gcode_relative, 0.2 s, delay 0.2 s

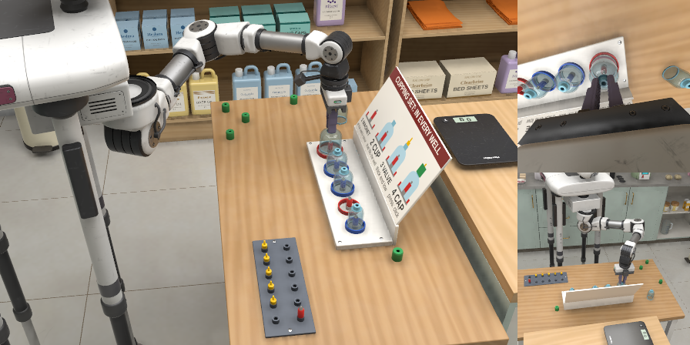R 747 33 100, 0 0 -100, 22 98 0, 14. Base. Camera 163 -1193 991, 24 76 -61, 95 -31 -2

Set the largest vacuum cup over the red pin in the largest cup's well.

G91 G1 X0.0 Y-0.3 Z-3.2 A0.0 B0.0 C0.0 S10.5
